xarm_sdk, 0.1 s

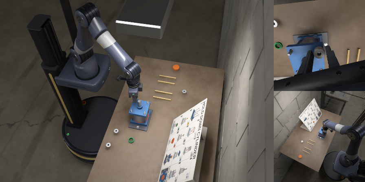R 442 -192 146, 1 0 -100, -20 98 0, 32. Base. Camera 755 -1036 1345, -21 58 -78, 96 27 -5
arm.set_servo_cartesian([442.1, -192.0, 145.9, 179.9, 0.3, -168.3])
arm.set_gripper_position(246)
base.move(0.0, 0.0, 0.0)

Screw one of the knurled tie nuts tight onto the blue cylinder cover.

arm.set_servo_cartesian([441.9, -191.4, 145.4, 179.9, 0.3, -141.8])
